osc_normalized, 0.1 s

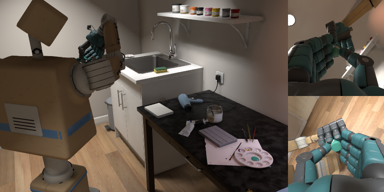R 612 170 1172, -11 63 -77, 91 -25 -33, 28, tips 0 -28 179, 43 26 183, 14 26 183, -14 26 183, -43 26 183. L 605 198 1135, 17 -55 82, 1 -83 -56, 16, tips 0 22 179, 43 -19 183, 14 -19 183, -14 -19 183, -43 -19 183. Camera -755 -709 1525, 87 33 -37, 33 -94 -5

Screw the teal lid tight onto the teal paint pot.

[0.000, 0.000, 0.000, 0.000, 0.000, 0.000, 0.63, 0.000, 0.000, 0.000, 0.000, 0.000, 0.000, 0.000, 0.000, 0.000, 0.000, 0.000, 0.000, 0.000, 0.000, 0.000, 0.000, 0.000, 0.000, 0.000, 0.000, 0.000, 0.99, 0.000, 0.000, 0.000, 0.000, 0.000, 0.000, 0.000, 0.000, 0.000, 0.000, 0.000, 0.000, 0.000, 0.000, 0.000]
